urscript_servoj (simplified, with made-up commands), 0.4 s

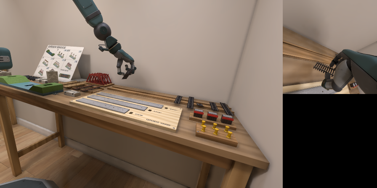R joints 64 34 110 -5 -10, 325 -525 124, -6 -12 -99, 56 -83 7, 14, tips 17 26 107, 17 66 108, 7 44 66. Torso joints 643. Base. Camera -361 -634 226, 96 3 -27, 6 -100 8
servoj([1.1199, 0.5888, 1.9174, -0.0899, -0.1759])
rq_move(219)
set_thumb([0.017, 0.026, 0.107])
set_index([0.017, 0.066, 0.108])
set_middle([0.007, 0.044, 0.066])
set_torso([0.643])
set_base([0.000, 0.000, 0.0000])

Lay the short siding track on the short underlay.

servoj([1.1183, 0.5871, 1.9201, -0.0916, -0.1740])
rq_move(255)
set_thumb([0.017, 0.029, 0.105])
set_index([0.018, 0.062, 0.107])
set_base([-0.112, -0.009, 0.1735])
